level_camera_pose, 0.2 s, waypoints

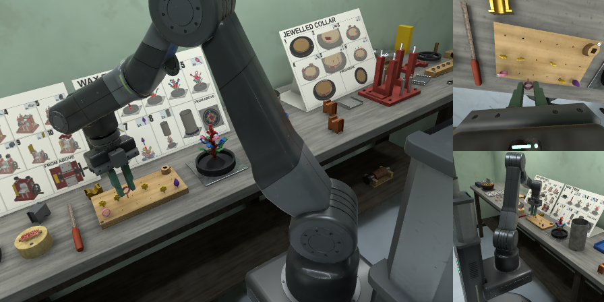R -303 505 650, 10 99 -10, 73 0 69, 20. Base. Camera 584, -6 54 84, 99 10 0
R424626413510599490573500569020 B500500500

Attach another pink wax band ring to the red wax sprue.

R435620419504600497559500581000
